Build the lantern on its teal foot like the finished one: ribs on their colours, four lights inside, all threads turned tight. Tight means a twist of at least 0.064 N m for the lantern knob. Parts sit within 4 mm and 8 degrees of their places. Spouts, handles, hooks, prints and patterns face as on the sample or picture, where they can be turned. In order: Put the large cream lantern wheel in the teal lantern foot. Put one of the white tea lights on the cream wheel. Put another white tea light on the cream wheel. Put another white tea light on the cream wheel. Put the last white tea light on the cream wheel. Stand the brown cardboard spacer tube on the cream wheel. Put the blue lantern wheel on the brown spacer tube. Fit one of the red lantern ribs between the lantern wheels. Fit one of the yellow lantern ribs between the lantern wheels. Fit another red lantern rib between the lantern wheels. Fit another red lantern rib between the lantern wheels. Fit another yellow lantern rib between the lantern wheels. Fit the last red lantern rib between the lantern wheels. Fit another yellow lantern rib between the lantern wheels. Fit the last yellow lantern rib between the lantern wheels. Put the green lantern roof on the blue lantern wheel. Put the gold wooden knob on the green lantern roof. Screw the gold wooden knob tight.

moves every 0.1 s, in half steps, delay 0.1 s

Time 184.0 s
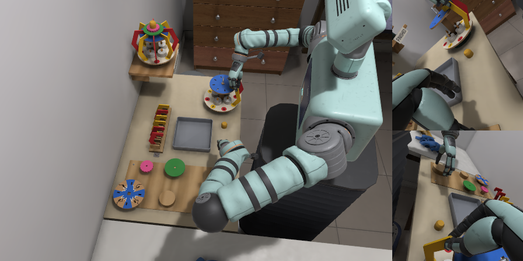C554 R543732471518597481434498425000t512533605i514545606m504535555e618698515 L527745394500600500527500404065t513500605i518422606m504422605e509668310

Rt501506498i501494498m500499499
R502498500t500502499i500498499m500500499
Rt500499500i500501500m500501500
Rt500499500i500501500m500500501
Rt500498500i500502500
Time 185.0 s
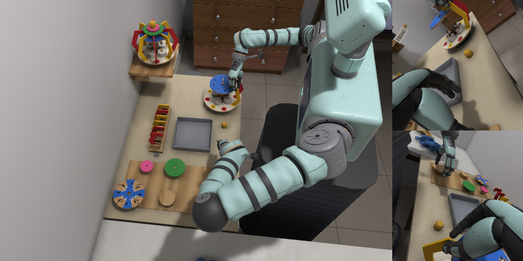C554 R542730471518597482434498425003t512527605i513551606m505535557e618698516 L527745394500600500527500404065t513500605i518422606m504422605e509668310

R466466477506492507500m500501504
R444470459508488510500m500501503e421512495
R424478445512484516500m500501503e400522481
R411486438514482519500e389522469
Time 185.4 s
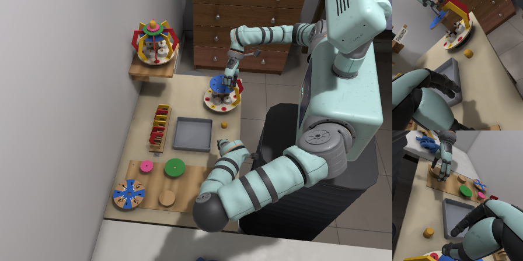C554 R535724466514598486438498421006t512525605i513553606m505536561e607697517 L527745394500600500527500404065t513500605i518422606m504422605e509668310

R406490435515482521500t501500499m500501501e388520457
R407494432513480522500e394518447
R407498432511480522500e403516441
R408500434511482524500e412512435
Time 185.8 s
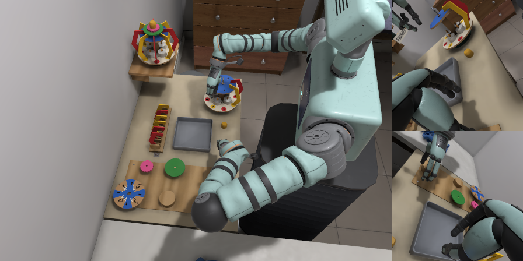C554 R514723453501600498451499413006t513526604i513553606m505536562e583701508 L526745394500600500527500404065t513500605i518422606m504422605e509668310

R408502436511482524500e419508430
R408504436509480525500e424504426
R408508436509480525500e432500425
R408510436509480525500e436496424
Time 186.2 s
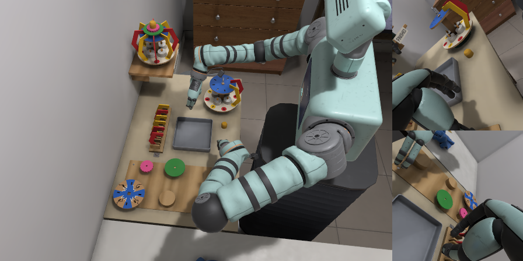C554 R492724439484599505465499406007t513526604i513553606m505537562e565703494 L526745394500600500527500404065t513500605i518422606m504422605e509668310

R408514436508482525500
R409518438506482525500
R416524443506482525500
R425528449503482524500e457468442
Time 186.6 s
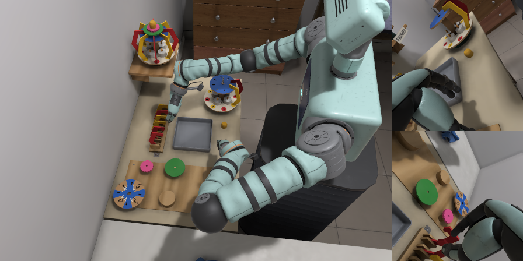C554 R471727425467594507479500402007t513526604i513553606m505537562e551700477 L526745394500600500527500404065t513500605i518422606m504422605e509668309

R445524463502486520500e466470458
R465518479501492514500
R486510491
hold
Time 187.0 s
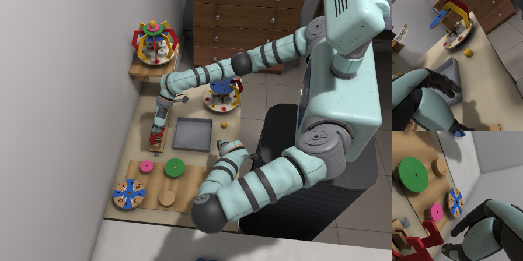C554 R457733416455589505490500401007t513525604i513553606m505537562e544694467 L526745394500600500527500404065t513500605i518422606m504422605e509668309

hold
hold
hold
R503498503
R503496505
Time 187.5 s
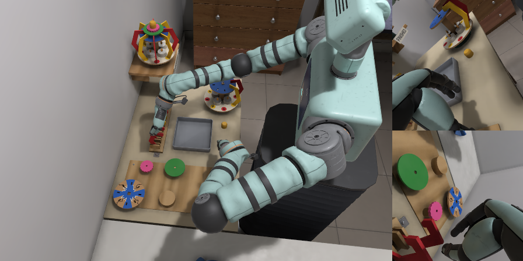C554 R457733415454588505490500401007t513525604i513553606m505537562e544694466 L526745394500600500527500404065t513500605i518422606m504422605e509668309

hold
hold
hold
R504508499t500504501i501494500
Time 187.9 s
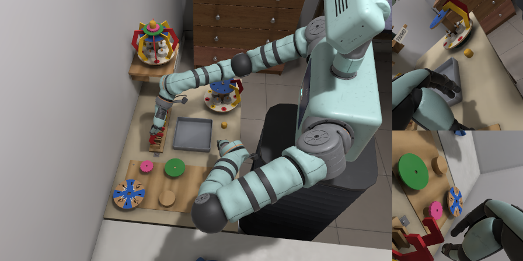C554 R457733416454588505490500401007t513525604i513553606m505537562e544694466 L526745394500600500527500404065t513500605i518422606m504422605e509668309

R504518499500500502500
R502518500t500505500i501493500
R502514500t500507499i501493499
R504508501
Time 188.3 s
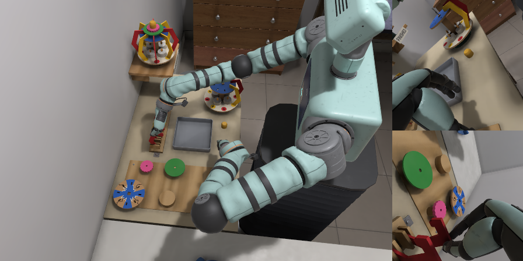C554 R457737416453588505490500401000t513530605i514547606m505537562e544695465 L526745394500600500527500404065t513500605i518422606m504422605e509668309

R504500501t500502500i500498500
Rt500504498i500495498m500500499
Rt501506498i501492497m500500497
hold
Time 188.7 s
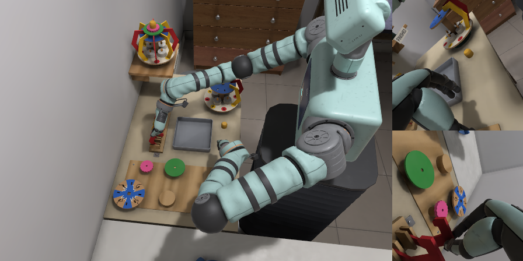C554 R457738416453588505490500401000t513531605i514544606m505537562e545696465 L526745394500600500527500404065t513500605i518422606m504422605e509668309

Rt501508498i501493498m500500497
Rm500500497
hold
Rm499499499
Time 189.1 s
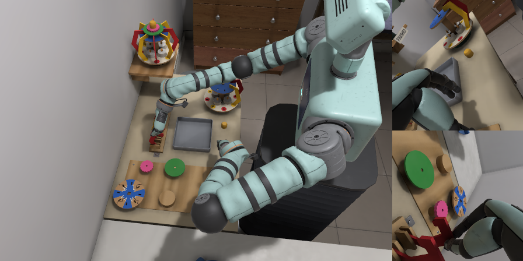C554 R457738416453588505490500401000t513532605i514544606m505537557e545696465 L526745394500600500527500404065t513500605i518422606m504422605e509668309

Rm499499499
hold
Ri501492497m500499499
hold
Rm500499499
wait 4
R502488502
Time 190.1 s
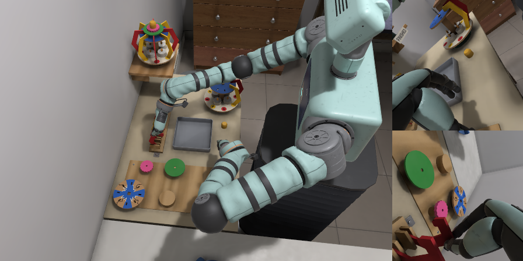C554 R457738416453588505490500401000t513532605i514544606m504535556e545696465 L526745394500600500527500404065t513500605i518422606m504422605e509668309

R502478502
R502462500
R502446500
R502430500500502500500
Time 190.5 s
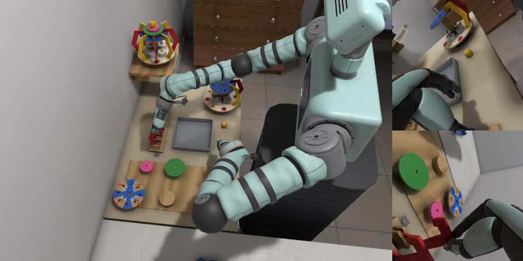C554 R457732416453588505490500401000t513532605i514544606m504535556e544695466 L526745394500600500527500404065t513500605i518422606m504422605e509668309

R500418498500504500500
R504410507500506500500
R509404523498508498500
R520414547498512498500
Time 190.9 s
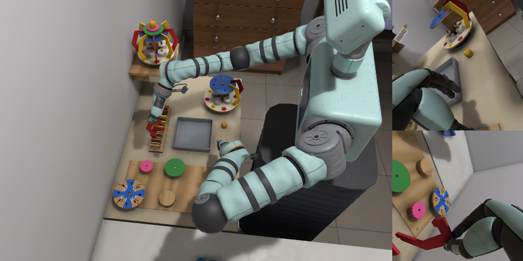C554 R457714417453588506486500401000t513532605i514544606m504535556e541689470 L526745394500600500527500404065t513500605i518422606m504422605e509668309

R532430571498514500500
R542452587498516500500
R546470596500518500500
R549484600500520500500
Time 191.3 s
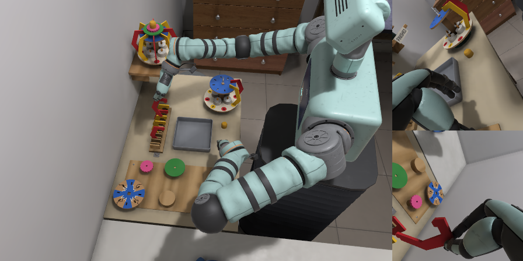C554 R464701433454588511475498403000t513532605i514544606m504535556e545687484 L526745394500600500527500404065t513500605i518422606m504422605e509668309

R551494601498522500500
R555502601498526498500e565520564
R554508599500528498500
R556512598500530500500
